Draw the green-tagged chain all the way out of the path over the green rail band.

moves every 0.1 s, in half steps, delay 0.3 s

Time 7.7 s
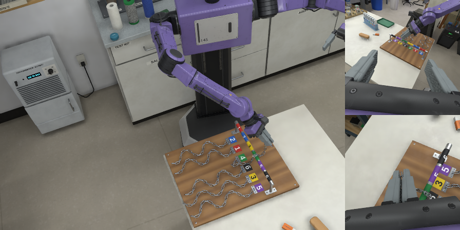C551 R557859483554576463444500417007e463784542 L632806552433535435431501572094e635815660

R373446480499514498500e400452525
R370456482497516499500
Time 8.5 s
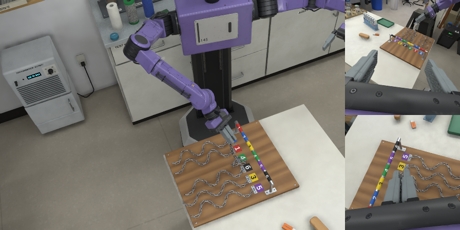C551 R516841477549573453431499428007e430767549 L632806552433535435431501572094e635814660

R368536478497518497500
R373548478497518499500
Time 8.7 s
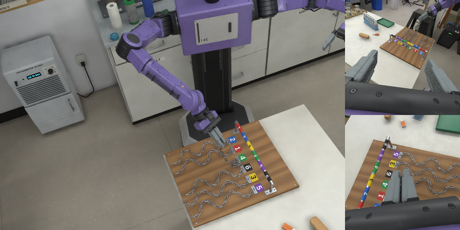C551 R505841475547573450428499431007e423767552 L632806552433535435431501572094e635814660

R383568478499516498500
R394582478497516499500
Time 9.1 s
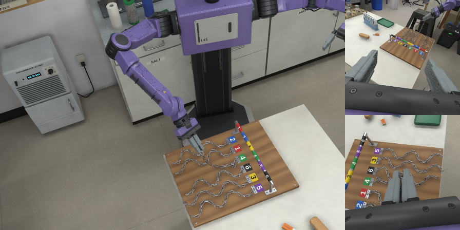C551 R483847471543571444421500439007e410771558 L632806552433535435431501572094e635814660

R448618484499510498500
R466618486499510498500
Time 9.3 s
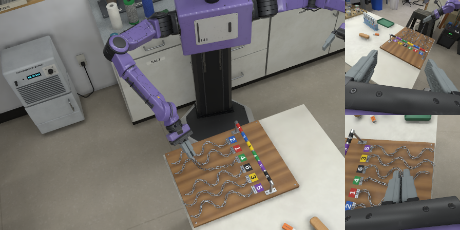C551 R474854469541571442418500442007e407774559 L632806552433535435431501572094e635814660

R483610490
R494600491498506501500
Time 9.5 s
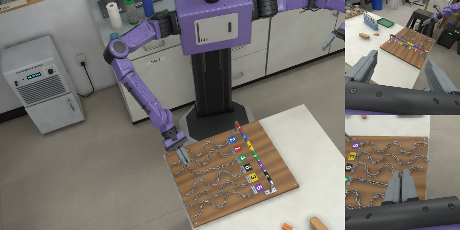C551 R469863467539570441416500445007e406778558 L632806552433535435431501572094e635814660

R501582493
R505566496
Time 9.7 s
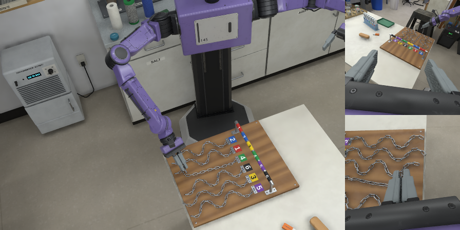C551 R466873466538570440415500447007e406785557 L632806552433535435431501572094e635814660

R507548495
R506536498
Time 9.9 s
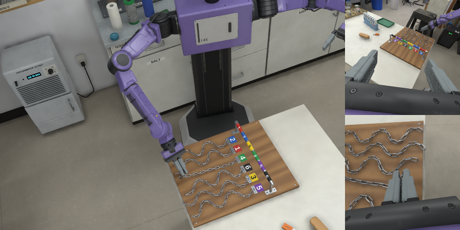C551 R466881465537570439414500448007e407792555 L632806552433535435431501572094e635814660

R504520498
hold
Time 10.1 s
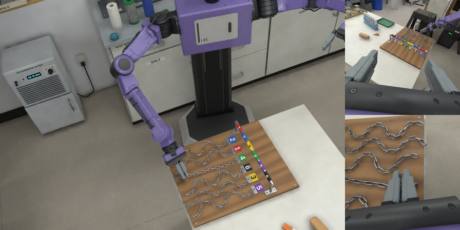C551 R466887465536570439414500449007e408797555 L632806552433535435431501572094e635814660

hold
hold
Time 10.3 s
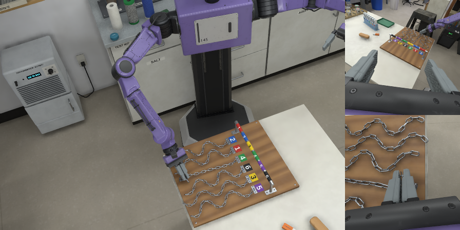C551 R466890465536570438414500449007e409800554 L632806552433535435431501572094e635814660

R502498499500500500525
hold
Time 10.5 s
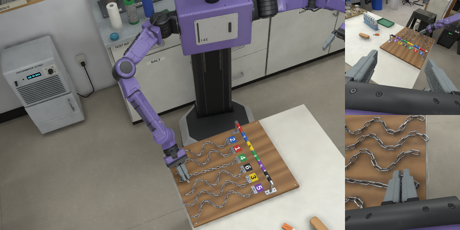C551 R466891465536570438414500449007e409802554 L632806552433535435431501572094e635814660

R502496499
R500494500
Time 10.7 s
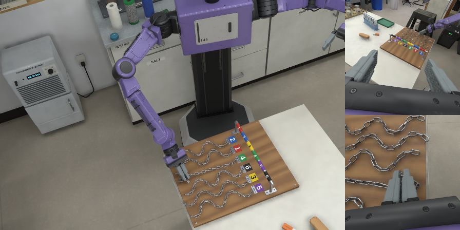C551 R466891465536570438414500449008e409802554 L632806552433535435431501572094e635814660

R498484501
R499472503500500500528
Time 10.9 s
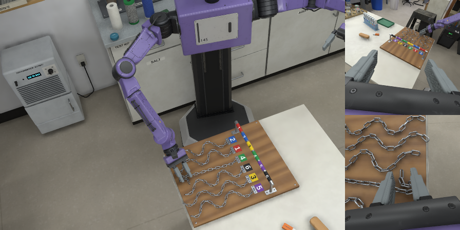C551 R467890465536570438414500449032e409802554 L632806552433535435431501572094e635814660

R496450506
R494428513500500500534
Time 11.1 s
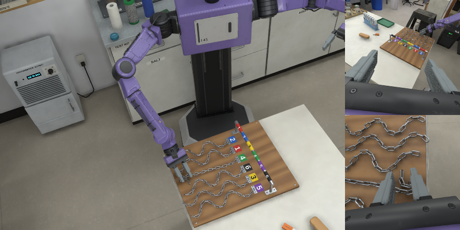C551 R467890465536570438414500449032e409801554 L632806552433535435431501572094e635814660

R486406525
R480394536
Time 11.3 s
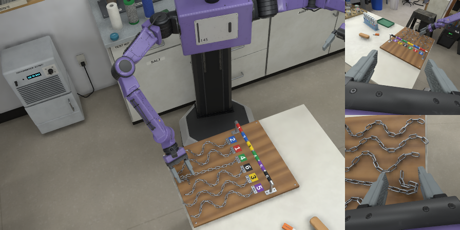C551 R467887465537570438414500449060e409800555 L632806552433535435431501572094e635814660

R475398545
R476412547
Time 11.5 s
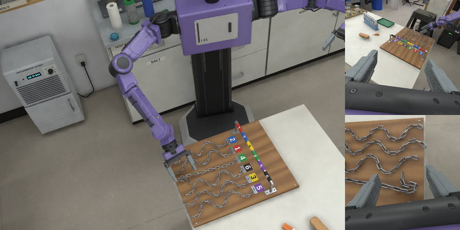C551 R466881466536570438414500449094e407796556 L632806552433535435431501572094e635814660

R481436538
R485456528
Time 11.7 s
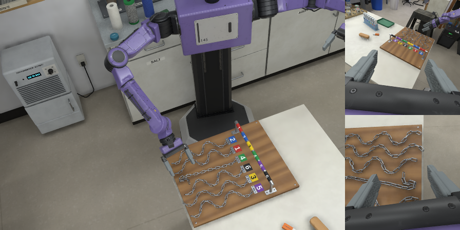C551 R464872469536570438414499449094e403790559 L632806552433535435431501572094e635814660

R492476516
hold
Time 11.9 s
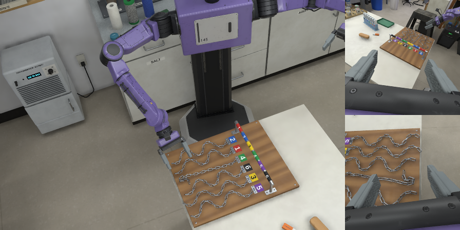C551 R462865473536569438414499449094e399785563 L632806552433535435431501572094e635814660

hold
hold
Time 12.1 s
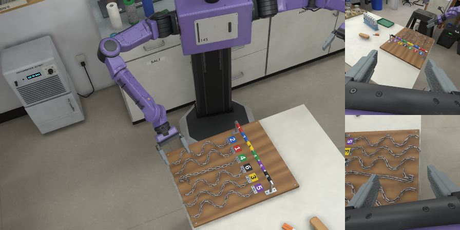C551 R460861475536570438414499449094e396783567 L632806552433535435431501572094e635814660

hold
hold
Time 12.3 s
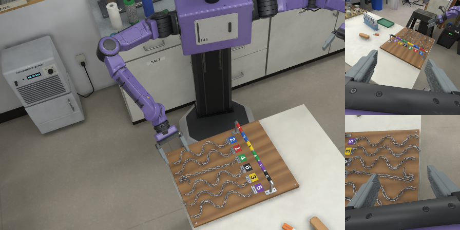C551 R460860475536570438414500449094e395782568 L632806552433535435431501572094e635814660

hold
hold
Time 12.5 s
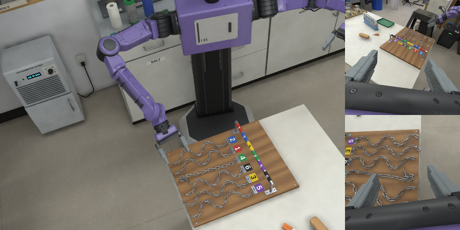C551 R460860475536570438414500449094e395782568 L632806552433535435431501572094e635814660

hold
hold
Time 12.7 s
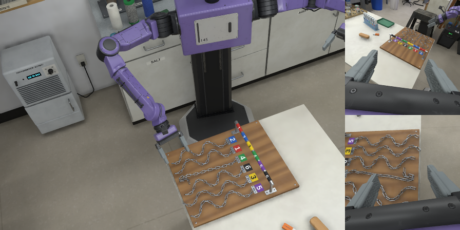C551 R460860475536570438414500449094e395782568 L632806552433535435431501572094e635814660

hold
hold
